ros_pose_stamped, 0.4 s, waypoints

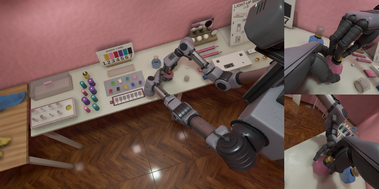R 568 -101 89, 3 9 -100, 32 94 10, 17, tips 14 31 124, 22 63 125, 5 63 125, -11 40 61, -27 38 55. L 570 -100 38, -41 -78 -47, -89 46 0, 61, tips 15 -8 124, 24 -85 125, 5 -84 125, -12 -42 56, -28 -39 51. Base. Camera 164 462 1148, 36 -26 -90, -72 -69 -9
right_pose: {position: {x: 0.5678, y: -0.1009, z: 0.0890}, orientation: {x: 0.162, y: 0.986, z: 0.049, w: 0.008}}
right_gripper: {position: 0.0173}
right_thumb: {thumb_x: 0.0145, thumb_y: 0.0312, thumb_z: 0.1238}
right_index: {index_x: 0.0219, index_y: 0.0635, index_z: 0.1246}
right_middle: {middle_x: 0.0050, middle_y: 0.0635, middle_z: 0.1246}
right_ring: {ring_x: -0.0114, ring_y: 0.0403, ring_z: 0.0606}
right_little: {little_x: -0.0272, little_y: 0.0379, little_z: 0.0553}
left_pose: {position: {x: 0.5703, y: -0.0999, z: 0.0376}, orientation: {x: 0.447, y: -0.732, z: 0.266, w: 0.441}}
left_gripper: {position: 0.0612}
left_thumb: {thumb_x: 0.0150, thumb_y: -0.0083, thumb_z: 0.1245}
left_index: {index_x: 0.0239, index_y: -0.0846, index_z: 0.1253}
left_middle: {middle_x: 0.0050, middle_y: -0.0844, middle_z: 0.1252}
left_ring: {ring_x: -0.0117, ring_y: -0.0423, ring_z: 0.0563}
left_little: {little_x: -0.0276, little_y: -0.0393, little_z: 0.0510}
base: {forward: 0.0000, left: 0.0000, turn_left: 0.000}

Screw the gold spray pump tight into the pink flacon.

right_pose: {position: {x: 0.5682, y: -0.0992, z: 0.0895}, orientation: {x: 0.342, y: 0.938, z: 0.049, w: 0.018}}
right_gripper: {position: 0.0181}
right_thumb: {thumb_x: 0.0137, thumb_y: 0.0307, thumb_z: 0.1239}
right_index: {index_x: 0.0219, index_y: 0.0645, index_z: 0.1247}
right_middle: {middle_x: 0.0050, middle_y: 0.0645, middle_z: 0.1246}
right_ring: {ring_x: -0.0114, ring_y: 0.0403, ring_z: 0.0605}
right_little: {little_x: -0.0272, little_y: 0.0379, little_z: 0.0560}
left_pose: {position: {x: 0.5708, y: -0.1000, z: 0.0378}, orientation: {x: 0.448, y: -0.731, z: 0.267, w: 0.440}}
left_gripper: {position: 0.0467}
left_thumb: {thumb_x: 0.0160, thumb_y: -0.0305, thumb_z: 0.1220}
left_index: {index_x: 0.0230, index_y: -0.0742, index_z: 0.1247}
left_middle: {middle_x: 0.0050, middle_y: -0.0721, middle_z: 0.1232}
left_ring: {ring_x: -0.0116, ring_y: -0.0424, ring_z: 0.0562}
left_little: {little_x: -0.0272, little_y: -0.0390, little_z: 0.0517}
base: {forward: 0.0002, left: 0.0001, turn_left: 0.000}
